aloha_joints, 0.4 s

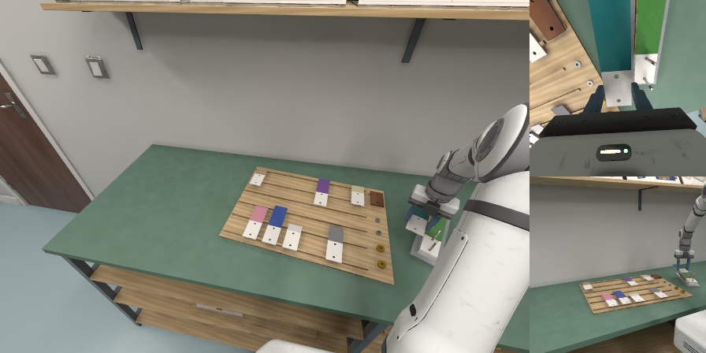R joints 25 31 100 1 49 1, 554 -225 114, 0 1 -100, -43 -90 -1, 49. Torso joints 507. Base. Camera 7 166 698, 75 15 -65, 19 -98 0
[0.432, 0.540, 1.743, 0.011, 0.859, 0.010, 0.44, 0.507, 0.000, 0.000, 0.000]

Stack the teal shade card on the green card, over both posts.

[0.551, 0.573, 1.699, 0.010, 0.868, -0.079, 0.34, 0.507, 0.000, 0.000, 0.000]
